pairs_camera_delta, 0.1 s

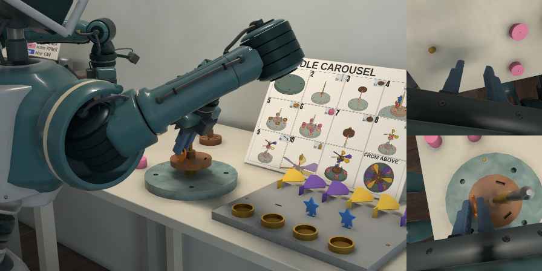R -51 29 1344, -35 74 58, 67 -23 70, 11. L -256 -66 1537, 1 96 29, 30 28 -91, 34. Base. Camera 496, -1 -96 -29

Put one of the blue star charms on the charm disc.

R: position x=+11 y=-21 z=-16 | L: position x=+0 y=+0 z=+0 | base forward=+0 left=+0 turn_left=+0.0
